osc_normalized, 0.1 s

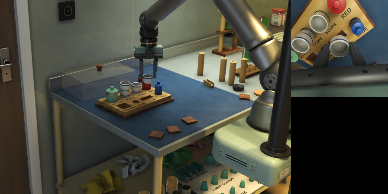R 595 32 116, -9 6 -99, -61 -79 1, 41. Camera -627 1219 738, 66 -64 -39, -68 -73 3

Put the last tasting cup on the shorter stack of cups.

[0.093, 0.021, -0.011, 0.000, 0.000, 0.000, 0.33]
